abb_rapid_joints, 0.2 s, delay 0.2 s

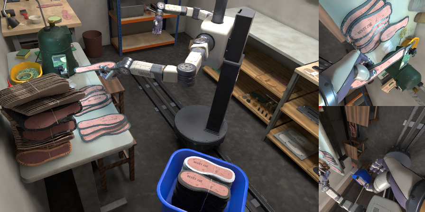R joints 76 48 -72 83 -48 82 -86, 531 -114 921, -41 91 2, 12 7 -99, 47, tips 15 15 125, 21 78 125, 4 78 125, -13 78 122, -27 80 109. L joints 74 99 -80 96 -68 31 -40, 554 566 923, 94 -34 2, -9 -21 97, 0, tips 16 -39 124, 21 -55 125, 4 -52 125, -13 -48 121, -27 -50 109. Torso joints 537. Base. Camera -236 1547 1706, 29 -70 -65, -90 -43 6
T_ROB_R: MoveAbsJ [76.3,47.5,-71.9,82.9,-47.7,81.8,-85.6], vmax, fine, tool0;
T_ROB_R: g_MoveTo 47.5;
T_ROB_R: Set_thumb [15.4,15.2,124.8];
T_ROB_R: Set_index [20.7,77.7,125.4];
T_ROB_R: Set_middle [4.3,77.7,125.1];
T_ROB_R: Set_ring [-12.9,77.7,121.5];
T_ROB_R: Set_little [-27.3,80.1,109.0];
T_ROB_L: MoveAbsJ [74.2,98.9,-79.9,96.5,-68.3,31.4,-40.5], vmax, fine, tool0;
T_ROB_L: g_MoveTo 0.0;
T_ROB_L: Set_thumb [15.6,-38.9,124.3];
T_ROB_L: Set_index [21.2,-54.6,125.5];
T_ROB_L: Set_middle [4.0,-51.6,125.3];
T_ROB_L: Set_ring [-12.7,-48.2,121.3];
T_ROB_L: Set_little [-27.5,-50.0,109.0];
Set_torso [537.3];
Set_base [0.0,0.0,0.0];

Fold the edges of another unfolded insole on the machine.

T_ROB_R: MoveAbsJ [76.0,47.9,-72.0,83.7,-47.9,81.0,-85.3], vmax, fine, tool0;
T_ROB_R: Set_thumb [15.5,15.3,124.8];
T_ROB_R: Set_index [20.6,78.3,125.5];
T_ROB_R: Set_ring [-12.8,78.5,121.4];
T_ROB_R: Set_little [-27.1,80.7,108.9];
T_ROB_L: MoveAbsJ [76.8,98.2,-82.0,105.9,-59.0,35.5,-54.1], vmax, fine, tool0;
T_ROB_L: Set_thumb [14.6,-50.0,120.3];
T_ROB_L: Set_index [20.4,-47.8,123.0];
T_ROB_L: Set_middle [4.6,-48.3,123.7];
T_ROB_L: Set_ring [-12.3,-46.6,120.6];
T_ROB_L: Set_little [-27.4,-49.9,109.0];
Set_torso [538.1];
Set_base [0.0,-0.1,0.0];
